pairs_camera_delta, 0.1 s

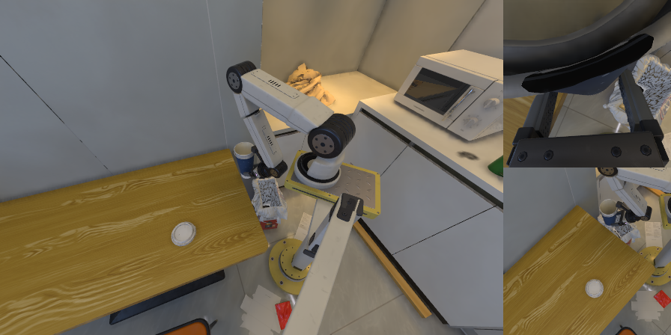R -5 12 838, -57 3 82, 67 -56 49, 59. Camera 1444, 0 -66 -75

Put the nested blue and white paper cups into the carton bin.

position x=+29 y=-1 z=+46 rotation rx=-1.0 ry=+7.1 rz=+5.8 grip=-10
